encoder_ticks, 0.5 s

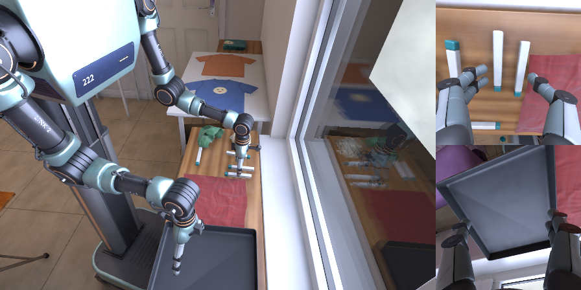R joints -1 -11 99 -11 -98 -92, 411 -180 142, 0 0 -100, 0 100 0, 126, tips 0 -75 146, 12 74 147, -12 74 147. L joints 6 6 73 6 -79 103, 436 280 39, 0 0 -100, 25 -97 0, 68, tips 0 42 145, 12 -43 146, -12 -43 146. Torso joints 851. Base. Camera 609 -479 846, -26 71 -66, 94 35 1
2033,1923,3174,1922,938,1004,126,0,-75,146,12,74,147,-12,74,147,2113,2111,2878,2112,1152,3217,68,0,42,145,12,-43,146,-12,-43,146,851,0,0,2048

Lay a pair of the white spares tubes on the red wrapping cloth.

2033,1923,3174,1922,938,1004,126,0,-75,146,12,74,147,-12,74,147,2127,2109,2813,2111,1203,3211,74,0,46,145,12,-45,146,-12,-45,146,851,0,0,2048
